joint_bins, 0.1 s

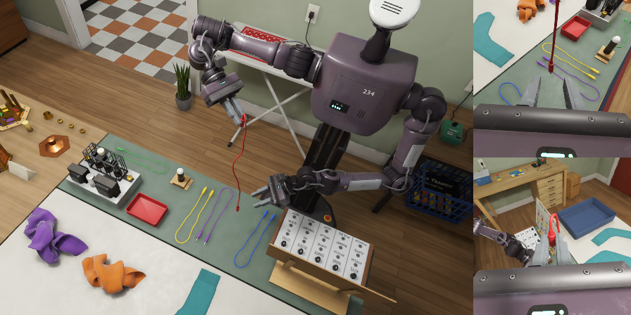R joints 117 85 -81 104 -66 48 -106, 458 -275 622, 37 80 -47, 90 -43 0, 11. L joints 18 10 -54 99 -20 -43 -150, 442 -183 215, 47 -67 -58, -82 -57 0, 36. Torso joints 889. Base. Camera 1038 -59 1277, -56 -21 -80, -43 90 7

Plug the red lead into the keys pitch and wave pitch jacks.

128 128 128 128 128 128 128 1 130 125 127 124 127 125 128 82 128 128 128 128
